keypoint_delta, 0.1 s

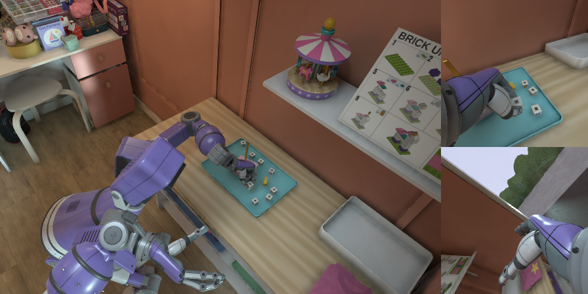R 11 692 304, 94 6 34, 33 10 -94, 96, tips 15 -12 123, 21 106 124, 4 106 125, -13 107 122. L 177 1082 787, 26 91 -32, -78 0 -62, 9, tips 15 -29 124, 15 -62 125, 6 -44 66, -10 -41 58. Base. Camera 1922, 3 74 68, 100 -5 0

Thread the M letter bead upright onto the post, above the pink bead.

R500500500500501500500501500 L503455521510500508495500498t502480494i504520493m500500498r500499499
